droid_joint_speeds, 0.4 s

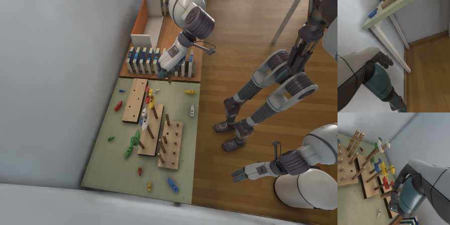R joints 72 46 -72 139 26 -96 57, 529 -93 1030, 15 -21 -96, 95 32 8, 2, tips 24 40 133, 27 70 135, 9 56 79. L joints -32 13 18 121 30 -41 -13, 249 382 652, 0 0 -100, -100 0 0, 119, tips 21 14 152, 30 -130 154, 6 -130 154. Torso joints 531. Base. Camera 618 406 1627, -6 -46 -89, -96 27 -8

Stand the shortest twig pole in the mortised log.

[-0.14, 0.23, -0.04, -0.51, -0.09, 0.71, -0.24, 1.00, 0.000, 0.000, 0.000, 0.000, 0.000, 0.000, 0.000, 0.000, 0.000, 0.00, 0.00, 0.00, -0.01, 0.00, 0.00, 0.00, 0.00, 0.000, 0.000, 0.000, 0.000, 0.000, 0.000, 0.000, 0.000, 0.000, 0.002, 0.000, 0.000, 0.000]
